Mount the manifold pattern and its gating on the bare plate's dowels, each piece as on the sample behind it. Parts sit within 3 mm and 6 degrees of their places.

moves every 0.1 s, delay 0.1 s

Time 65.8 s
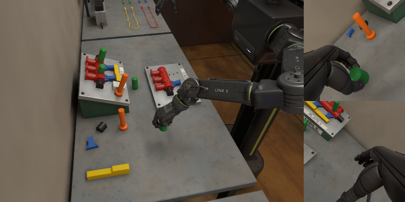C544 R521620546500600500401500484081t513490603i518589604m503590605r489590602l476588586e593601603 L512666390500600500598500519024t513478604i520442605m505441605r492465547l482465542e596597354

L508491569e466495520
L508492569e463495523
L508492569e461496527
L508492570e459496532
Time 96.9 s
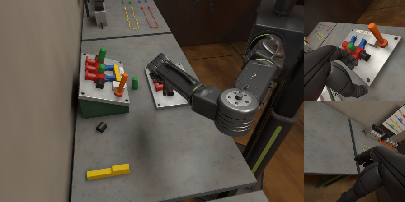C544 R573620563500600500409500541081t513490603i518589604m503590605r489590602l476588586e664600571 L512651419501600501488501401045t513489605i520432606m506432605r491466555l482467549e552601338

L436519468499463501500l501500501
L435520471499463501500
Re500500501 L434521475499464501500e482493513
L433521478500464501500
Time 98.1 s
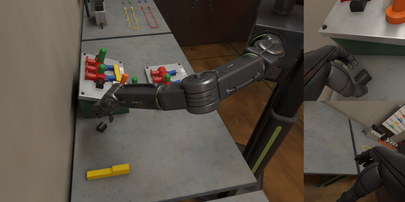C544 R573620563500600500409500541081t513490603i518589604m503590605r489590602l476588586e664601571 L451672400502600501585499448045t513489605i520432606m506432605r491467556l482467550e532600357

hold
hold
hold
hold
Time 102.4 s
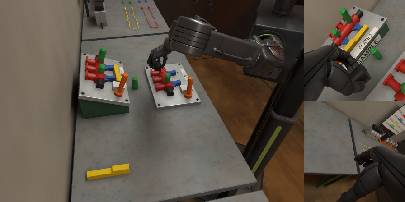C544 R573620563500600500409500541081t513490603i518589604m503590605r489590602l476588586e664601571 L508644456500600500600500495026t513480604i520441605m506441605r492464547l482465542e527572381

L515517568501490500500e506484598
L511520567501490500500e507502589
L508522567501491501500e507517581
L505527566501492500500e507529573
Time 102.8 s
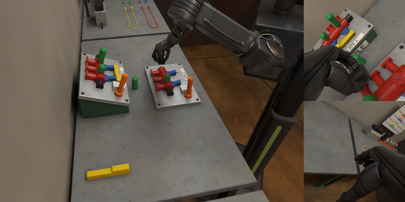C544 R573620563500600500409500541081t513490603i518589604m503590605r489590602l476588586e664601571 L513650479500600499600500507026t513480604i520441605m506441605r492464547l482465542e527565413

L501532564501493500500e509536568
L499537556501494500500e506546556
L499541544501495501500e501555541
L499540528e496556524
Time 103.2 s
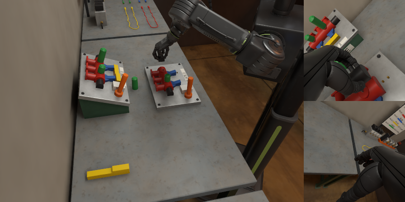C544 R573620564500600500409500541081t513490603i518589604m503590605r489590602l476588586e664601571 L513661499501600499599500515026t513480604i520441605m506441605r492464547l482465542e530575436

L499535514e494549511
L499528504e493540501
L499524499501500500500e494532498
L499518498
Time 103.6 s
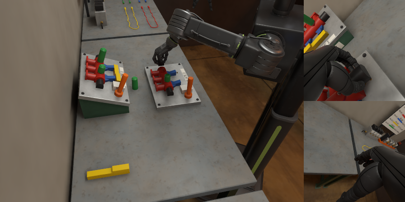C544 R573620563500600500409500541081t513490603i518589604m503590605r489590602l476588586e664601571 L513672505500600499598500517026t513480604i520441605m506441605r492464547l482465542e529591442

L500511498
hold
hold
hold
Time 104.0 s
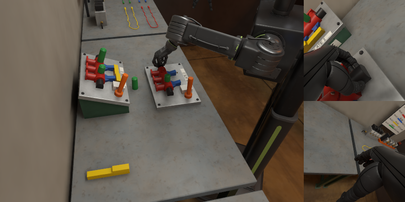C544 R573620563500600500409500541081t513490603i518589604m503590605r489590602l476588586e664601571 L513676505500600500598500517026t513480604i520441605m506441605r492464547l482465542e528596442

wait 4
L500499498
hold
hold
L501500497
L502500496e501496501
L502502496e501497501
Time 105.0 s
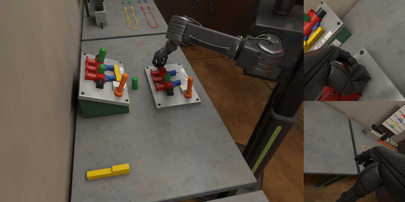C544 R573620563500600500409500541081t513490603i518589604m503590605r489590602l476588586e664601571 L513676504500600500598500517026t513480604i520441605m506441605r492464547l482465542e528596441

L502503497e502499504
L501505497e501504503
L501506498e499509499
L501506498
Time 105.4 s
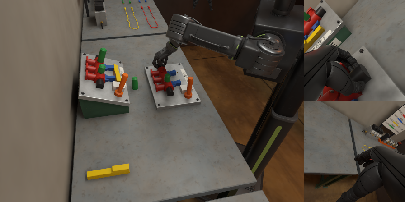C544 R573620563500600500409500541081t513490603i518589604m503590605r489590602l476588586e664601571 L513677503500600500598500517026t513480604i520441605m506441605r492464547l482465542e528595442

L500506498
L500506499
L500506499
L500505499
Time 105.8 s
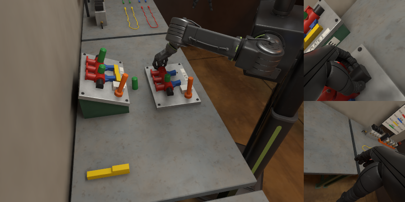C544 R573620563500600500409500541081t513490603i518589604m503590605r489590602l476588586e664601571 L513679503500600500598500517026t513480604i520441605m506441605r492464547l482465542e528598441

hold
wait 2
L500503498t501486497i499507499m499506498
L500504498t500495499i500502499m500502499
L501503498t500501500i500499500m500499500
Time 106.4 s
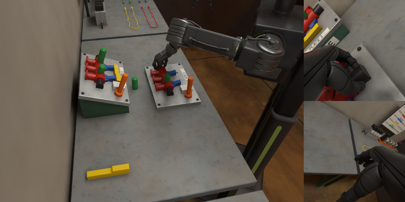C544 R573620563500600500409500541081t513490603i518589604m503590605r489590602l476588586e664601571 L513680503500600500598500517027t513481604i520441605m505441605r492464547l482465542e528599442

Lt500501500i500499500m500499500
L501501498t500501500i500498500m500498500
L500497499t500502500i500498500m500498500
L500487499t500504500i500495500m500495500r500501501l500501501
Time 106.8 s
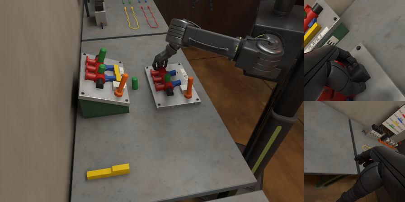C544 R573620563500600500409500541081t513490603i518589604m503590605r489590602l476588586e664601571 L513681503500600500598500517031t513483604i520439605m505439605r492464547l482465542e528599442

L500477499t500504500i500496500r500503503l501502502e501481499
L501466499r500501505l500501503e503468499
L501460499r500501504l500501503e506460500
L501468498l500501505
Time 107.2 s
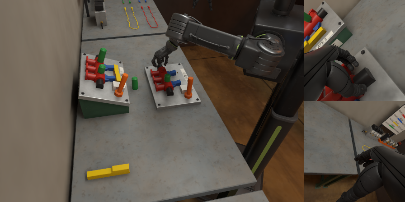C544 R573620563500600500409500541081t513490603i518589604m503590605r489590602l476588586e664601571 L513673503500600500598500517039t513487604i520435605m505435605r492466551l482466545e528594441

L501481498r500500502
Lr500500502
hold
Lr500500502l500500501
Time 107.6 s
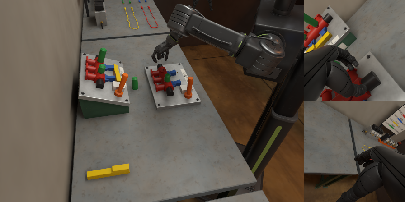C544 R573620563500600500409500541081t513490603i518589604m503590605r489590602l476588586e664601571 L513667503500600500598500517040t513487604i520435605m505435605r492466553l482467549e529586441

hold
B503499505
Lr500500501 B511497519
B521495537
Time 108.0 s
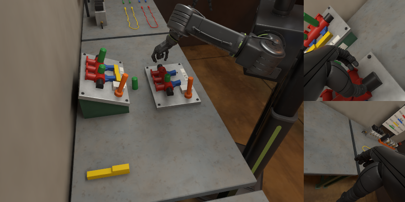C544 R572620563500600500408500540081t513490603i518589604m503590605r489590602l476588586e663601571 L512666502500600500598500519040t513487604i520435605m505435605r492466555l482467550e529586441

B529493550
B530493552
B526494545
B517496530
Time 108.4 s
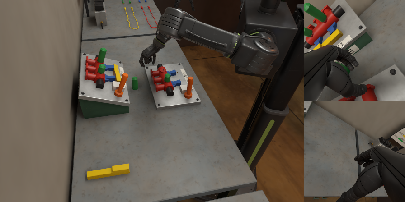C544 R544621561501600499404501527081t513490603i518589604m503590605r489590602l476588586e637600581 L494668492501600500595499532040t513487604i520435605m505435605r492466555l482467550e521586434

hold
hold
hold
hold
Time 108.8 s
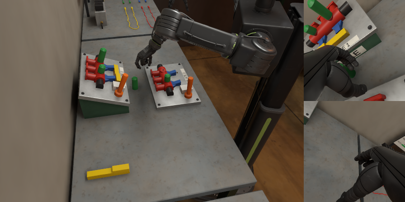C544 R540620559500600500403500523081t513490603i518589604m503590605r489590602l476588586e627601584 L492666489500600500593500536040t513487604i520435605m505435605r492466555l482467550e518586430

hold
hold
hold
hold
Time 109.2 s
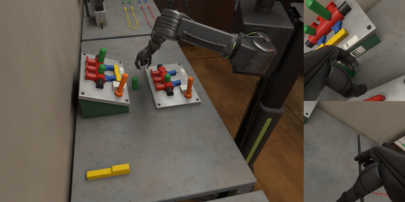C544 R538620559500600500403500523081t513490603i518589604m503590605r489590602l476588586e626600584 L490667489500600500593500536040t513487604i520435605m505435605r492466555l482467550e518586431

hold
hold
hold
L505494487499504500500t500498500i500501500m500501500e502483493
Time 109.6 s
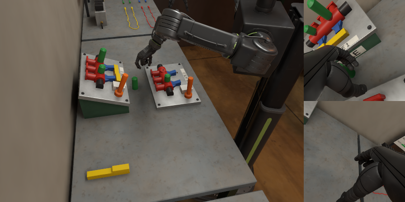C544 R539620559500600500403500523081t513490603i518589604m503590605r489590602l476588586e627601584 L491667489500600500593500536040t513487604i520435605m505435605r492466555l482467550e518586431

L511489473498508500500t500497500e502472482
L518487455497514499500t500491499i499504500m500503500r500500499l501500499e500466465
L522489442496518499500t500498500i500501500m500500501r499500500l501500500e499468451
L522492433495520498500t500492499i500504500m500504500r500500499l500500499e500471442
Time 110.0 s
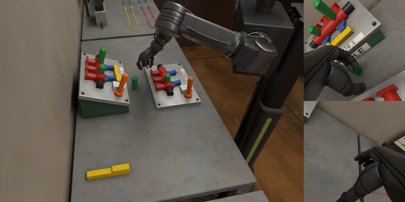C544 R539620559500600499403500523081t513490603i518589604m503590605r489590602l476588586e627601584 L494664480500600498597501526033t513482604i520437605m505436605r492466555l482467550e519579426

L521494429495522498500t500503500i500499500m500501500r500500501l500500501e501480433
L519496427495523499500i500499500
L518497426494524499500t500505501m500499500
L515498426494525500500e514502412
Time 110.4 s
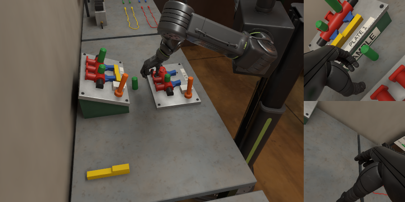C544 R539620559500600499403500523081t513490603i518589604m503590605r489590602l476588586e627601584 L500662458499600493600501502033t513483604i520437605m505438605r492466556l482467550e519572405

L512499426494525500500e522518399
L507500425494525500500e534533389
L503501425495525501500e551543387
L499502425495525502500e568553393
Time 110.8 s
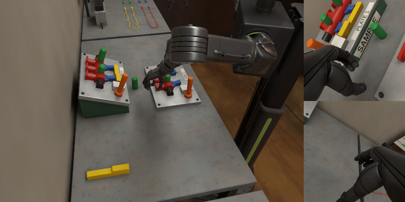C544 R539620559500600499403500523081t513490603i518589604m503590605r489590602l476588586e627601584 L503662434497599487596500474035t513485605i520436605m505437605r492466556l482467550e525575374

L496503426495526502500e582559406
L491504427494526503500e589563422
L487505428495526504500e588561444
L482505428495526505500e578550462
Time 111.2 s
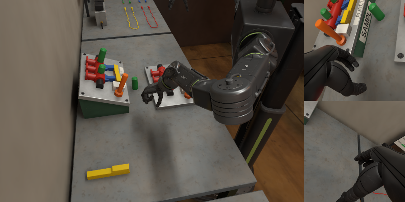C544 R539620559500600500403500523081t513490603i518589604m503590605r489590602l476588586e627601584 L500663410491598484585499447035t513485605i520436605m505437605r492466556l482467550e548593341

L478506428495525505500e562534477
L474505429495525505500e542518487
L470506430496525505500
L466506432496525505500
